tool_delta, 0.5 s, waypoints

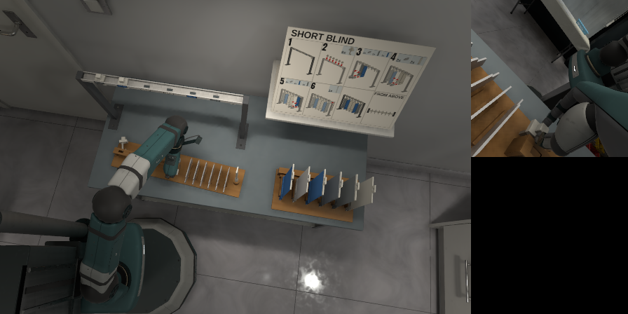R -230 1242 295, -14 99 4, -23 0 -97, 4, tips 15 33 124, 16 59 126, 6 44 74. Base. Camera 1316, 1 96 27, 100 -1 0

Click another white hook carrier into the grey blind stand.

R498500490500500500496t501508498i501492498m500500496 B500500500
